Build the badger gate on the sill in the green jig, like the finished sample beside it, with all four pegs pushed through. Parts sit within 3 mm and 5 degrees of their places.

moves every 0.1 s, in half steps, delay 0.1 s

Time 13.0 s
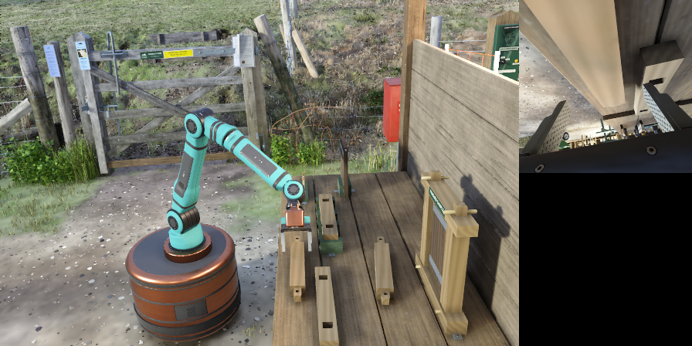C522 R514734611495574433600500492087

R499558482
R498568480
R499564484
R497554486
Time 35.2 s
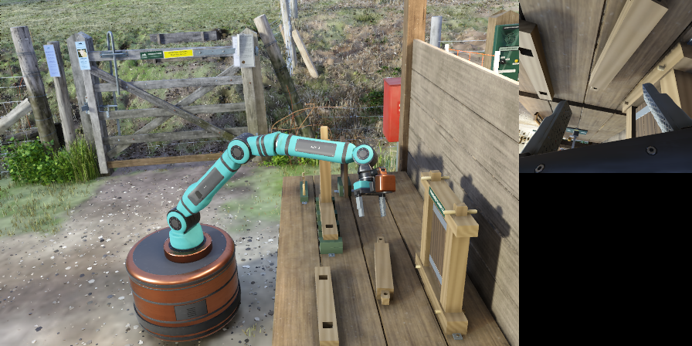C522 R588709617499580440593522528087

R523602401482574465500
R519600414484562470500
R511592432486546476500
R505574456491528485500
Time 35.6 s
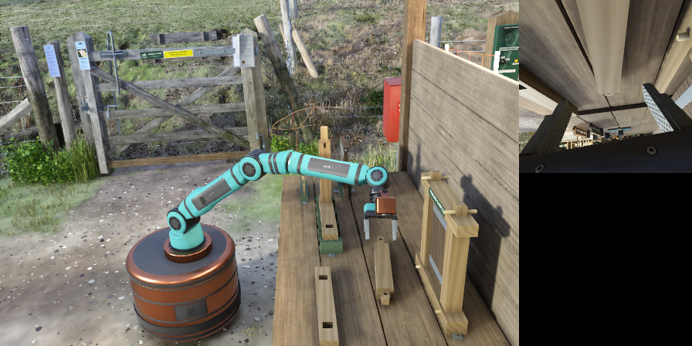C522 R592725602489576436599505489087

R501556476
R498534488
hold
hold
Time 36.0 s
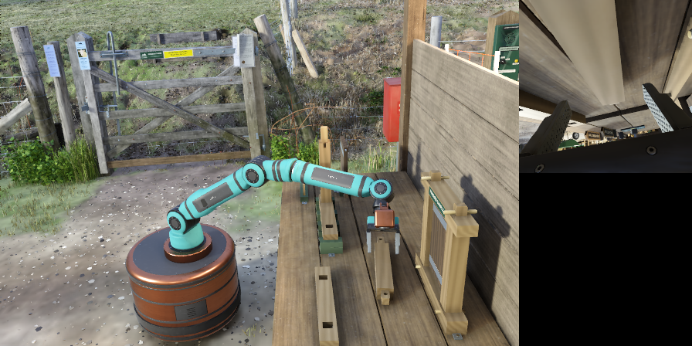C522 R592734597487574435598500480087

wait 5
R498496502
hold
hold
R498516498
R499536494
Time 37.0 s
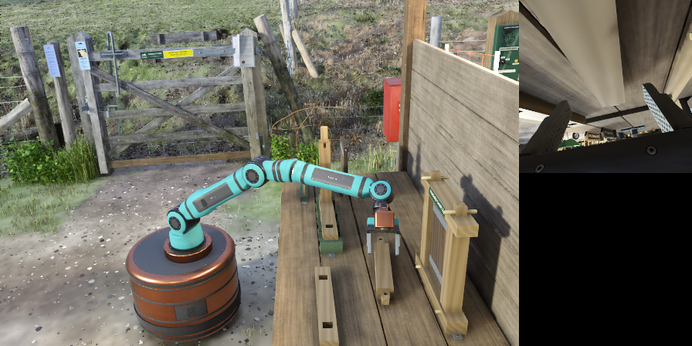C522 R592734597487574434598500480087

R498558488
R495570487
R495566487
R496552489500500500500
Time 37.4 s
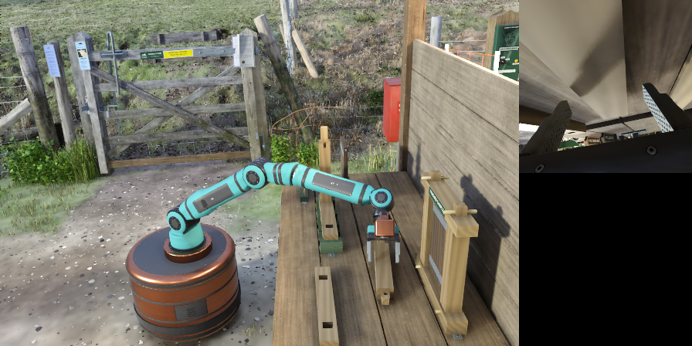C522 R592742596487574435598500480087

R496536493
R497524495500500500460
R497514496500500500460
R498506498500500500460
